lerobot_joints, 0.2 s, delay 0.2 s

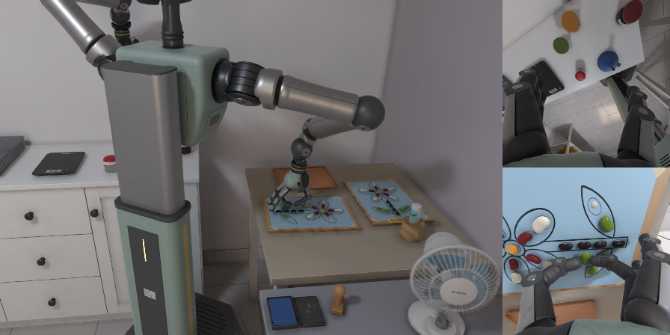R joints 56 77 -95 127 -61 -24 11, 279 -329 34, -4 7 -100, -53 84 8, 10, tips 0 -15 129, 23 83 143, 0 13 131, -23 82 143. L joints 13 135 -5 126 -70 41 -144, 341 443 427, 0 0 -100, 0 -100 0, 126, tips 0 76 145, 23 -74 147, 0 -74 147, -23 -74 147. Torso joints 775. Base. Camera -990 -733 839, 82 37 -44, 42 -91 1
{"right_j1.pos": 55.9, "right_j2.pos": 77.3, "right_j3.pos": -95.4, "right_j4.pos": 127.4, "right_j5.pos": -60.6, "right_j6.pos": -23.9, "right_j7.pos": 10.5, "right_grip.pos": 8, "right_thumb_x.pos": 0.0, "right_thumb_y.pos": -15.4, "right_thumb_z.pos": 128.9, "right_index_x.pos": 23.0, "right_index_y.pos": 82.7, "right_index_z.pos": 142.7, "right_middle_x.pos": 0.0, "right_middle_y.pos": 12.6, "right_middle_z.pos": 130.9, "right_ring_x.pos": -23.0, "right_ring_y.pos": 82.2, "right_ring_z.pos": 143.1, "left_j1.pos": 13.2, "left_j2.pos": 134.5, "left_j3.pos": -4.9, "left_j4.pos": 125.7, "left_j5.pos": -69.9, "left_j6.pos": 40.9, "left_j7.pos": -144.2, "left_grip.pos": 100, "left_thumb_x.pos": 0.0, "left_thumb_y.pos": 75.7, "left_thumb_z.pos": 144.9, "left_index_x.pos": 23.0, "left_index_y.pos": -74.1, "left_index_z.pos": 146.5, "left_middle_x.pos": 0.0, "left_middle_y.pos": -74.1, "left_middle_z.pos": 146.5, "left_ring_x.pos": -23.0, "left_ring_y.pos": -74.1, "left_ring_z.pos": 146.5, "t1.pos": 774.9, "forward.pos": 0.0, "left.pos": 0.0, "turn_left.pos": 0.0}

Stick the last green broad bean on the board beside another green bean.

{"right_j1.pos": 53.6, "right_j2.pos": 80.9, "right_j3.pos": -96.9, "right_j4.pos": 130.1, "right_j5.pos": -59.0, "right_j6.pos": -25.6, "right_j7.pos": -8.1, "right_grip.pos": 0, "right_thumb_x.pos": 0.0, "right_thumb_y.pos": -13.0, "right_thumb_z.pos": 127.4, "right_index_x.pos": 23.0, "right_index_y.pos": 82.3, "right_index_z.pos": 142.9, "right_middle_x.pos": 0.0, "right_middle_y.pos": 7.3, "right_middle_z.pos": 128.0, "right_ring_x.pos": -23.0, "right_ring_y.pos": 82.4, "right_ring_z.pos": 142.4, "left_j1.pos": 13.2, "left_j2.pos": 134.5, "left_j3.pos": -4.9, "left_j4.pos": 125.7, "left_j5.pos": -69.9, "left_j6.pos": 40.8, "left_j7.pos": -144.2, "left_grip.pos": 100, "left_thumb_x.pos": 0.0, "left_thumb_y.pos": 75.7, "left_thumb_z.pos": 144.9, "left_index_x.pos": 23.0, "left_index_y.pos": -74.1, "left_index_z.pos": 146.5, "left_middle_x.pos": 0.0, "left_middle_y.pos": -74.1, "left_middle_z.pos": 146.5, "left_ring_x.pos": -23.0, "left_ring_y.pos": -74.1, "left_ring_z.pos": 146.5, "t1.pos": 774.9, "forward.pos": 0.0, "left.pos": 0.0, "turn_left.pos": 0.0}
